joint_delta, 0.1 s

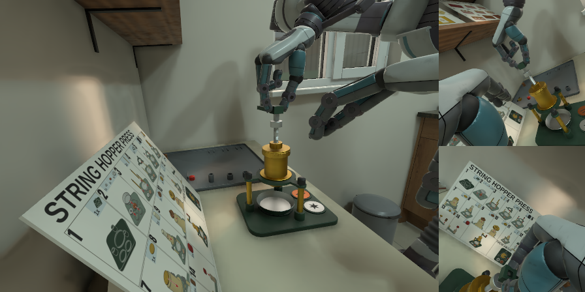R joints 127 40 -106 130 57 -76 87, 595 -33 290, 7 -4 -100, 98 16 6, 7, tips 21 39 153, 24 76 155, 9 55 79. L joints -19 110 14 133 44 2 41, 535 192 235, 26 -36 -89, -51 73 -45, 119, tips 21 14 152, 30 -130 154, 6 -130 154. Torso joints 515. Base. Camera 742 435 344, -1 -95 -30, -100 4 -7

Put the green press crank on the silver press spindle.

R496501498501493505497493t505524492i504475491m500501500 L501500498500500501500500t500500500i500500500m500500500 B500500500
